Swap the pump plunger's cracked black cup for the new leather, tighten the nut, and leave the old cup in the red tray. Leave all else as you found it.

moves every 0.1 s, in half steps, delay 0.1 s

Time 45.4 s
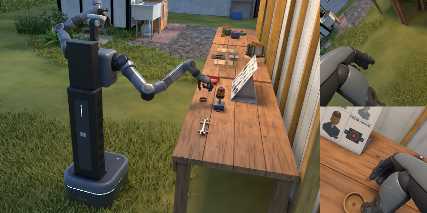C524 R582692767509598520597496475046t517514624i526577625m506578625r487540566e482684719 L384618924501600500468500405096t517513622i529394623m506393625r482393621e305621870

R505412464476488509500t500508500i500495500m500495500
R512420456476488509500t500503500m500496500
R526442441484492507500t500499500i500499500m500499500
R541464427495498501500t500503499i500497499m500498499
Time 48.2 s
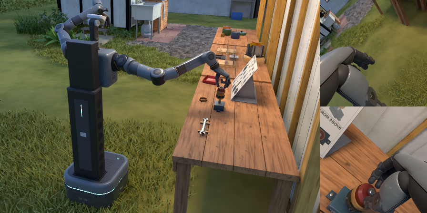C524 R605678740500600500599500486027t517525623i525568624m506569625r487540567e497662727 L384618924501600500468500405096t517513622i529394623m506393625r482393621e305621870

R500504500
R500504500
R498504499
R500500500
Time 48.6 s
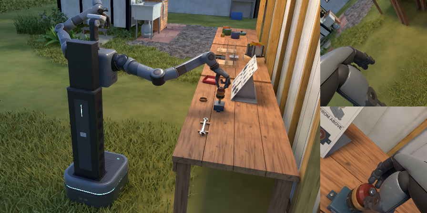C524 R605679741500600500599500486027t517525623i525568624m506569625r487540567e497662727 L384618924501600500468500405096t517513622i529394623m506393625r482393621e305621870

Rm500499500
hold
hold
Rt499500501
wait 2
R498498499
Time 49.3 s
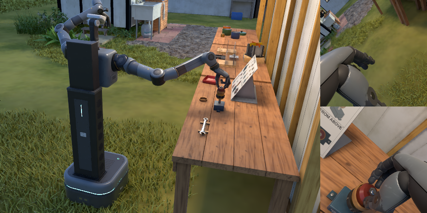C524 R605679741500600500599500486027t517525624i525568624m506569625r487540567e497662727 L384619924501600500468500405096t517513622i529394623m506393625r482393621e305621870

R501496498
R518496508
R534498518t501500499
R523500488
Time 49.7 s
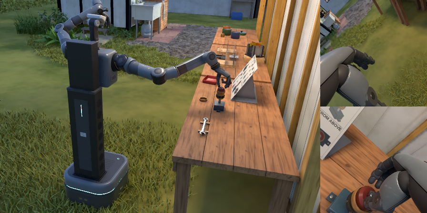C524 R607678742500600500599500486028t516524624i525568624m506569625r487540567e498661728 L384618924501600500468500405096t517513622i529394623m506393625r482393621e305621870

R500502449
R464502444t499505499
R436506460t497508499 L502496492
R451504504t498504500
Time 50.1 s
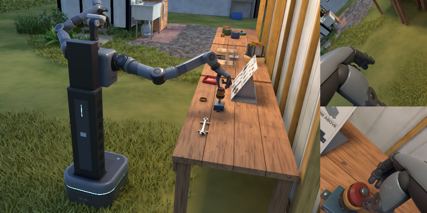C524 R604678735500600500599500486028t518524623i525568624m506569625r487540567e498662728 L383619924501600500469500405096t517513622i529394623m506393625r482393621e305621870

R482498550t499501500e494506494
R503498574e512490512 L498504508
R516500584t500499500 L498504508
R539502548499496502500i499489499 L494504510
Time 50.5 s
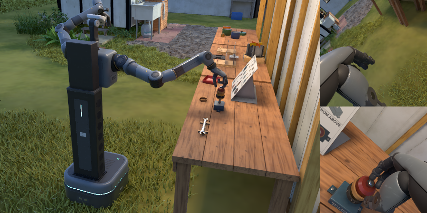C524 R601678740501600500599499484031t517526623i526575625m506571625r487540567e494665723 L385618923501600500468501405096t517513622i529394623m506393625r482393621e306622871

R559502507 L491504507
R539500453i500499500m500497499 L496500502
R503500420i500501500m500499500 L508496495
R462502427 L511496493
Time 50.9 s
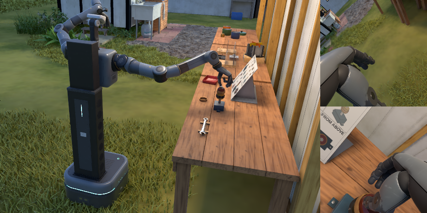C524 R609678742500600500599500487026t519525624i525567624m506568624r487540567e501659732 L382619925501600500469500405096t517513622i529394623m506393625r482393621e304622870

R433504452498502499500t496500500e449538437 L508498495
R449506496500502500500t495502500e465530461
R483500545t498501500e495510497
R506500576t499501500e515496518 L497504505
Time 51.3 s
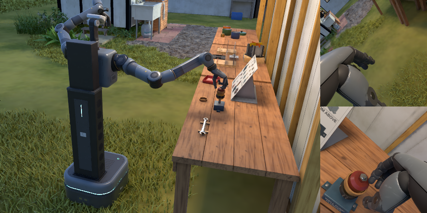C524 R599678735500600500599500485027t517525624i525568624m506568625r487540567e493665722 L385618923501600500468501405096t517513622i529394623m506393625r482393621e306621871

R518500587e521484524 L495504509
R544500570502492501500e532476540 L494504510
R563500528499492502500i499491499e538466550 L488508516498498499500
R541498471i500498500e521472527
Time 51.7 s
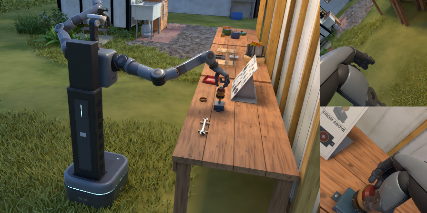C524 R606678746500600500599500486027t517525624i526569625m506568625r487540567e498662727 L383618924501600500469501405096t517513622i529394623m506393625r482393621e305621870

R503498420501500498500e490494485 L504496493500500500500
R460502414501502498500e466528452 L515492486502502501500
R434504447e453546442 L514496492
R451508497500502500500t495501500 L509500501500502500500
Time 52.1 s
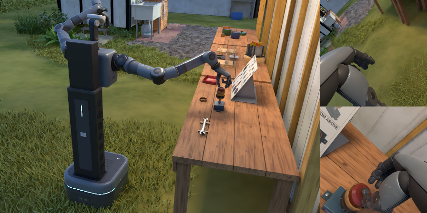C524 R602678734500600500599500486027t518525624i525568625m506568625r487540567e495664724 L384618924501600500469501405096t517513622i529394623m506393625r482393621e306622870

R482500550t499500500
R504500579 L494504506
R518500585502496501500 L492504505500498500500
R542500562i499491499 L493504508
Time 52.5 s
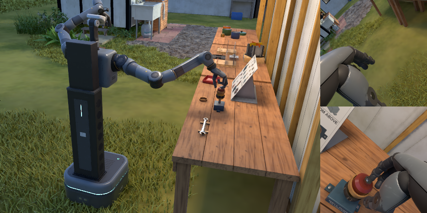C524 R600678740501600500599499483031t517525624i526577626m506569625r487540567e494666723 L385618923501600501467501406096t517513622i529394623m506393625r482393621e307622871

R559502514499494502500 L489504510
R539500461i500499500
R504498421501500498500e494494487 L505496496
R461502424e467520450 L512496491
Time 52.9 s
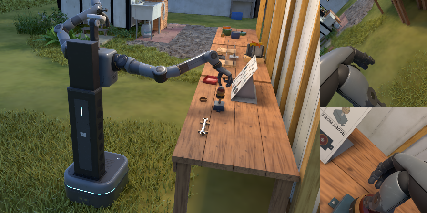C524 R609678743500600500599500487027t518525624i525568625m506568625r487540567e501660733 L382619925501600500469500405096t517513622i529394623m506393625r482393621e304622870

R434502450498502499500t496503499 L510498494500502500500
R450500498500502500500t496504499
R483498548t499501500
R507500578 L497502505
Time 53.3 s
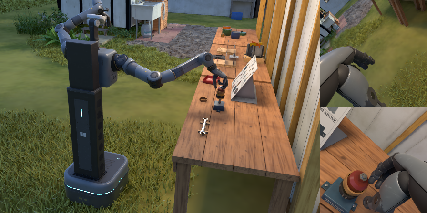C524 R599678735501600500599499485027t517525623i525569625m506568625r487540567e493666722 L385618923501600500468501405096t517513622i529394623m506393625r482393621e306622871

R519500586502496501500 L494504506500498500500
R542500567502492501500 L495504509
R558502516499494502500i499493499m500497499 L488506512
R539500461i500499500 L492502505
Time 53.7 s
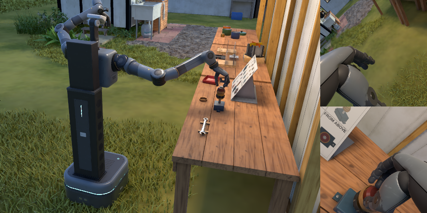C524 R606678747500600500599500486028t517525624i526569625m506569625r487540567e498663728 L383619924501600500469501405096t517513622i529394623m506393625r482393621e305622870

R506498420501500498500 L506496494
R462502422i500501500e466524452 L512496491
R434502450498502499500t496503499e449538437 L509498496500502500500
R449500500500502500500t496504499 L506498497
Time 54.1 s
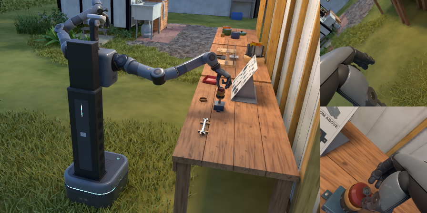C524 R604678735500600500599500486029t518523624i525568625m506568625r487540567e498662728 L384619924501600500469500405096t517513622i529394623m506393625r482393621e305622870

R481498549 L500500500500500500500
R505500577t499500500 L497504505
R519500586502496501500 L494504506
R545500566502492501500i499494499 L492504509500498500500
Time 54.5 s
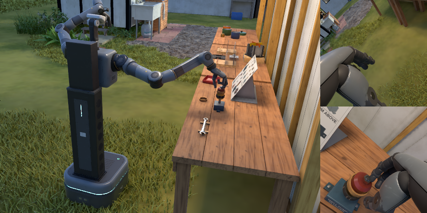C524 R600678738500600500598500482031t516525624i526577626m506568625r487540567e494666723 L386618922501600500467501406096t517513622i529394623m506393625r482393621e307622871

R560500517499494502500i499492498 L487506513
R540500463i500498500m500498500 L491502507
R504500421501500498500e490494485 L506496494
R462502422i500501501e466524452 L513494489500502500500
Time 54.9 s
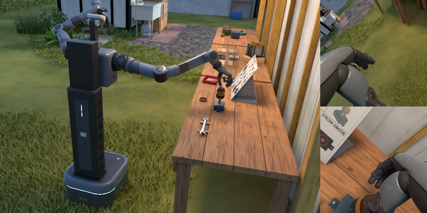C524 R609678743499600500599501487027t517525624i525568624m506569625r487540567e501660733 L382619925501600500470500405096t517513622i529394623m506393625r482393621e304622870

R433502444498502499500t496502500e451546441 L510496494
R449500472t496503499e463532460 L506500497
R480498495t499501500 L502502501
R498498511 L495502504
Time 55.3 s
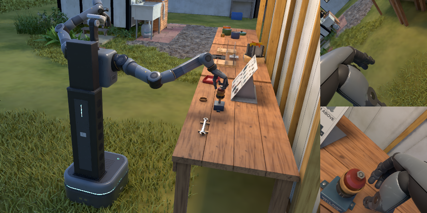C524 R599678731501600500599499485027t517525624i525568625m506568625r487540567e493666722 L385618923501600500468500405096t517513622i529394623m506393625r482393621e306622871

R501500514 L494502503
R500500507
R500500504 L497498498
R502500529
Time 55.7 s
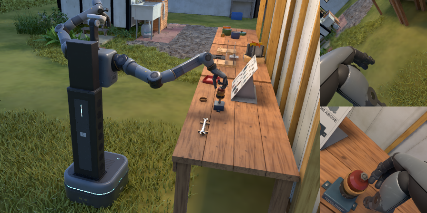C524 R599678734500600500599500485027t516525624i525568625m506568625r487540567e493666722 L384619924501600500468500405096t517513622i529394623m506393625r482393621e306622871

R503500558
R509500575i500499499
R518500587502494501500 L500504507
R540502558i499489498 L494508515499498502500
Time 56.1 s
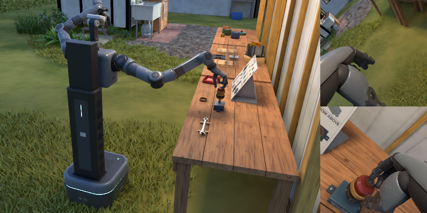C524 R602678743500600500599500484032t516525624i526571625m506575626r487540567e496665726 L385618923501600500468501405096t517513622i529394623m506393625r482393621e306622871

R556502507i500496500
R538498448i500499500 L498498499
R505500412e492494486 L511494490
R463504425501502498500i500501500e464524451 L512494491500502500500
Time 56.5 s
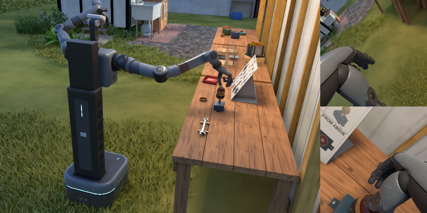C524 R609678741500600501599500487028t522523624i525568624m506568625r487540567e501660732 L383619924500600500469500405096t517513622i529394623m506393625r482393621e305622870

R432502453t496502499e452542439 L505498499
R448500502t496504499 L504500498
R483500548 L500500500
R508500577t499500500 L495502504
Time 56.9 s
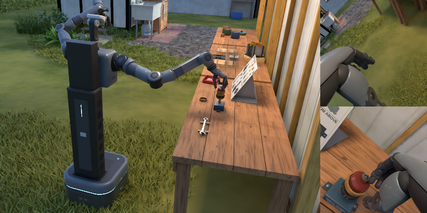C524 R599678735501600500599499485027t517525624i526570625m506568625r487540567e493666723 L385618923501600500468500405096t517513622i529394623m506393625r482393621e307622871

R518500587
R540500563500494500500i499491499 L491506511500498500500
R557500513501494503500 L487506511
R540500456i500499500m500497499 L495500501
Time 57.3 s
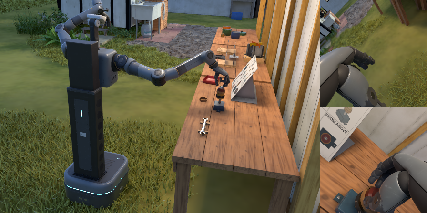C524 R606678748500600500599500486027t516525624i525569625m506569625r487540567e498663728 L383619924500600500469500405096t517513622i529394623m506393625r482393621e306622871

R506500420501500498500m500499500e494496487 L509496493
R463504425501502498500e466526452 L512496491500502500500
R432502450t496501500m500501500e452540439 L508498495
R446498496t495504499 L504498498
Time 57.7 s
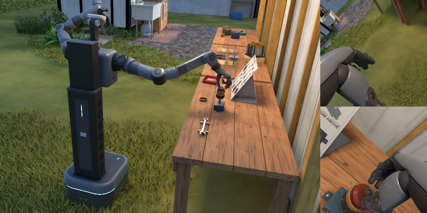C524 R604678736500600500599500486028t519523624i525568625m506568625r487540567e498662729 L384619924501600500469500405096t517513622i529394623m506393625r482393621e305622870

R483498545
R508502577t499500500 L497502505
R520500588 L494504506
R538500557499494502500i499490498 L489504510500498500500
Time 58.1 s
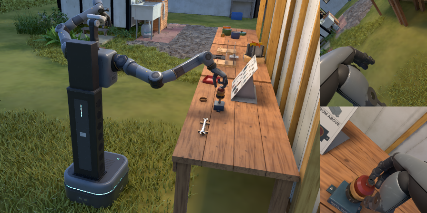C524 R601678741501600500599500484031t516525624i526574625m506571625r487540567e495666724 L386618923501600500467501405096t517513622i529394623m506393625r482393621e307622871

R555500505i500496499m500494499 L489504507
R541498450i500499500m500498500
R507502418501502498500i500501501e494496487 L509496493500502500500
R463504432e469524454 L511496493
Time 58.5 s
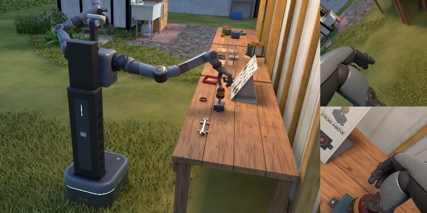C524 R609678741500600501599500487030t522521624i525568625m506568625r487540567e500660731 L383619924501600500469500405096t517513622i529394623m506393625r482393621e305622870

R433502456t496504499e453542442 L505500499
R449498505t498504499e469530466 L504500498
R482498550e497508498 L500500500
R507500574e515496518 L498502503
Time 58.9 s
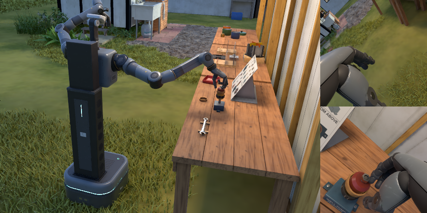C524 R599678735501600500599499485028t517525624i526570625m506568625r487540567e493666723 L385618923501600500468500405096t517513622i529394623m506393625r482393621e306622871

R520500588i500498499e526486527 L498504508
R545500573502492501500i500496499 L493506512500498500500
R567500551i500496499 L489508519
R544500489 L489510519497498501500
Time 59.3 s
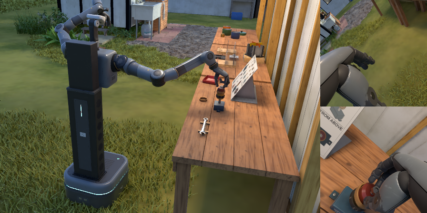C524 R606678745500600500599500485027t517525623i526569625m506568625r487540567e498663727 L384618923501600501469501405096t517513622i529394623m506393625r482393621e306622871

R505496429i500499500 L501500498
R459500411i500501500 L512490484501502498500
R434502443501502498500e450542438 L516492489
R467500490500504500500 L510500499500502500500
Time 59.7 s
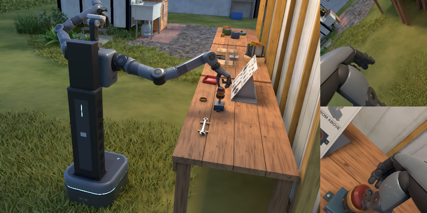C524 R604678736500600500599500487027t519524624i525568624m506568625r487540567e499662729 L383618924501600500469500405096t517513622i529394623m506393625r482393621e305622870

R517494542
R528496551499498502500 L498504508
R513498529 L495502504
R502500508 L493498496500498500500
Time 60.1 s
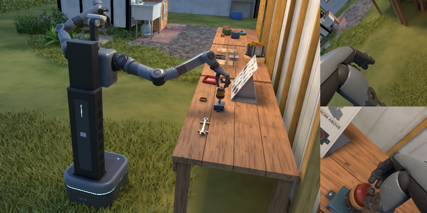C524 R605678741500600500599500486027t517525623i525569624m506568625r487540567e498663727 L385619925501600500468500405096t517513622i529394623m506393625r482393621e306622871

hold
R499498497
Rt500502500i500499500m500498500 L502502504
R499500502t500505500i500496500m500495500
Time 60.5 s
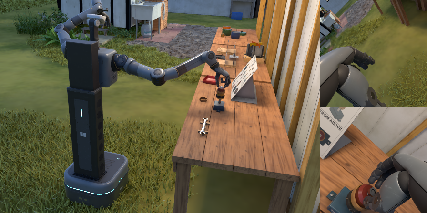C524 R605677741500600500599500486027t517525623i525569624m506568625r487540567e498663728 L384618924501600500469500405096t517513622i529394623m506393625r482393621e305622871

Rm500495500
Rt500504500i500496500m500495500
Rt500504500i500496500m500495500
Ri500496500m500495500
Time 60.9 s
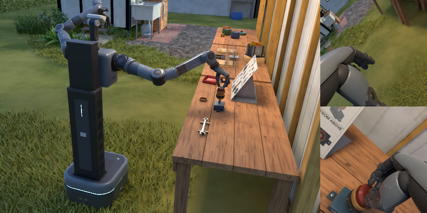C524 R605677741500600500599500486017t517530623i525564624m506563625r487540567e498663728 L384618924501600500469500405096t517513622i529394623m506393625r482393621e306622871

Rt500504500i500496500m500499500
Rt500499500i500496500m500500499
Ri500496500
Ri500496500
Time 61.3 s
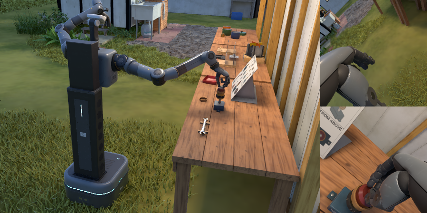C524 R605677741500600500599500486013t517531624i525559624m506562625r487540567e498663728 L384618924501600500469500405096t517513622i529394623m506393625r482393621e306622871

Ri500496500
Ri500496500
Ri500495500
Rt500503500i500499500
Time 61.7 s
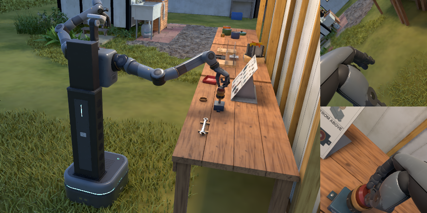C524 R605678741500600500599500486012t517530624i524556625m506562624r487540567e498663728 L384618924501600500469500405096t517513622i529394623m506393625r482393621e306622871

Rt501506499i500499499m500498499r500500497
Rt501504499
Rt501504499i500498499r500500497
Rt500504499m500497499r500500497
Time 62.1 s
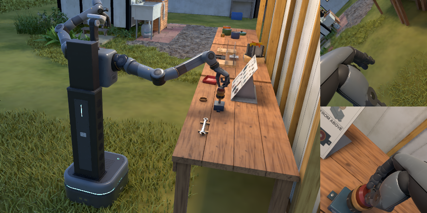C524 R605678741500600500599500486010t517532623i524555624m506562624r487540564e498663728 L384618924501600500469500405096t517513622i529394623m506393625r482393621e306622871

Rt500505499r500500497
Rt500506499i500497499r500500497
Rm500497499r500500497
Rm500496499r500501498
hold
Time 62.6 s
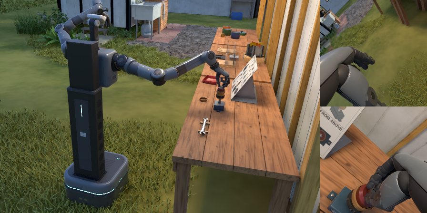C524 R605678741500600500599500486009t517532624i524555624m506562624r487540560e498663728 L384618924501600500469500405096t517513622i529394623m506393625r482393621e306622871

hold
R500494500r500501499
R500492500
R500490500t501506498
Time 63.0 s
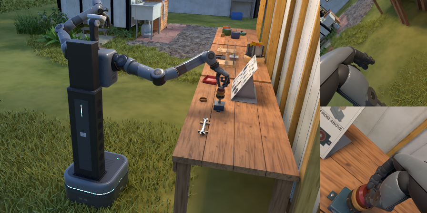C524 R605677741500600500599500486009t516532624i524555624m506561625r487541559e498663728 L384619924501600500469500405096t517513622i529394623m506393625r482393621e306622871

R498486499t501508497i500497499r500501499
R498488499t501509497m500496498
R498494499t500503500i500499500m500499500
R500498500t500501500m500499500
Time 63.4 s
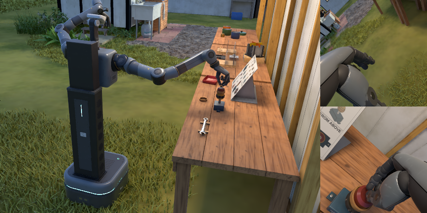C524 R605675741500600500599500486000t517538621i524552623m506558623r486543558e498662728 L384618924501600500469500405096t517513622i529394623m506393625r482393621e306622871

Rt500501500i500499500
Rt500500502i500499501m500497501r500497509
hold
Rt500499501i500500501m500499501r500499506
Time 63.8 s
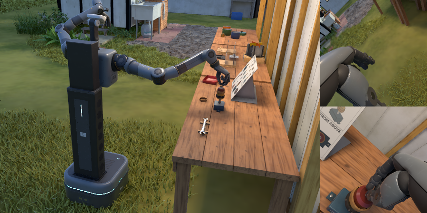C524 R605675741500600500599500486000t517538623i524553625m506556624r487541562e498662728 L384618924501600500469500405096t517513622i529394623m506393625r482393621e306622871

Rt500492500i501514501m500508500r500500503
Rt500487500i502516500m500513500r500500501
Ri501512499
Ri501507499
